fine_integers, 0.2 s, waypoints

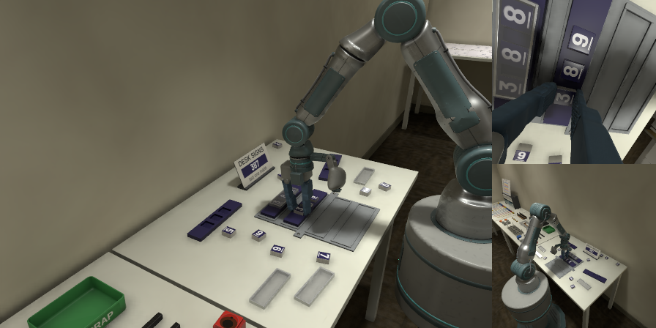R 439 123 30, -15 0 -99, -99 -7 15, 30. Base. Camera -32 1035 678, 54 -72 -44, -80 -60 -1
43887,12316,3004,22226,-20666,-1684,3034,0,0,0

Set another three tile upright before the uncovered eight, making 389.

43926,12331,2938,22253,-20687,-1755,4846,112,-36,2
